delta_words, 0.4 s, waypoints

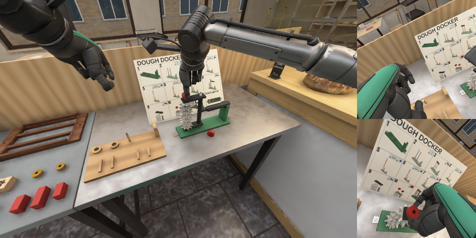R 17 223 413, -1 100 0, 0 0 100, 14, tips 14 27 124, 17 66 125, 6 45 70, -10 42 61, -22 41 55. L -177 138 318, 25 96 9, 35 0 -94, 25, tips 16 -19 106, 16 -75 108, 7 -44 74, -10 -40 66, -21 -40 59. Base. Head 10 24. Camera 418, -3 64 77, 100 5 0

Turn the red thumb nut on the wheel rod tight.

R up 1 open 7t501496500i497505500m500500500r500500500l500500499 L right 0t500500500m500500500r500500500l499500499 B500500500 E499500
